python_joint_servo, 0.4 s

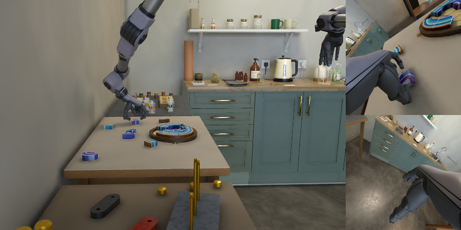R joints -32 43 136 16 -63 34, 344 -357 303, 0 0 -100, 100 0 0, 96, tips 15 -12 123, 26 105 124, 5 106 125, -16 106 122, -40 102 103. L joints -2 38 48 90 -63 -111, 265 510 17, 0 0 -100, -52 85 0, 29, tips 15 -16 108, 24 -76 109, 5 -43 74, -11 -40 66, -27 -38 59. Torso joints 742. Base. Camera -1265 -21 375, 96 21 -20, 22 -98 0
right.servo_j([-0.555, 0.756, 2.377, 0.283, -1.098, 0.589])
right.gripper.move(0.096)
right.move_thumb(0.015, -0.012, 0.123)
right.move_index(0.026, 0.105, 0.124)
right.move_middle(0.005, 0.106, 0.125)
right.move_ring(-0.016, 0.106, 0.122)
right.move_little(-0.040, 0.102, 0.103)
left.servo_j([-0.027, 0.669, 0.832, 1.578, -1.104, -1.929])
left.gripper.move(0.029)
left.move_thumb(0.015, -0.016, 0.108)
left.move_index(0.024, -0.076, 0.109)
left.move_middle(0.005, -0.043, 0.074)
left.move_ring(-0.011, -0.040, 0.066)
left.move_little(-0.027, -0.038, 0.059)
torso.move(0.742)
base.move(0.000, 0.000, 0.000)

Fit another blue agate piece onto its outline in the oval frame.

left.servo_j([0.055, 0.641, 0.688, 1.559, -1.116, -2.016])
left.gripper.move(0.020)
left.move_thumb(0.015, -0.023, 0.108)
left.move_index(0.024, -0.071, 0.109)
left.move_ring(-0.011, -0.040, 0.065)
left.move_little(-0.028, -0.037, 0.059)
